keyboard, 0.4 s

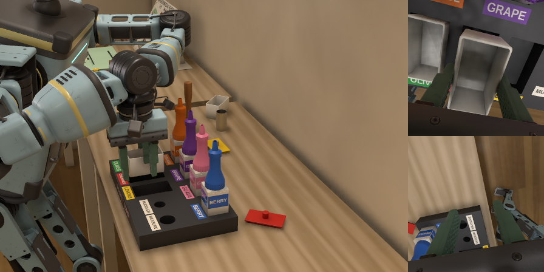R -132 537 963, 0 100 0, -95 0 -32, 45. L -172 714 1382, 1 100 1, 32 0 -95, 55. Base. Camera 829, 0 43 90, 100 1 0

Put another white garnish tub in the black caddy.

L> a1 f4 w1 x4
